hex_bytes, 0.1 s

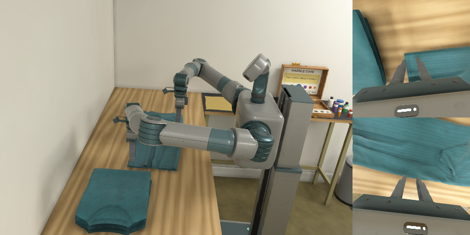R 64 850 1684, 0 100 1, 0 -1 100, 36. L -162 926 1433, 0 100 0, 0 0 100, 36. Base. Camera 977, 3 44 90, 100 -6 0

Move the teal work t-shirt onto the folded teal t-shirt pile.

80A6F280A800800800B798027FD811800800800B78800800800
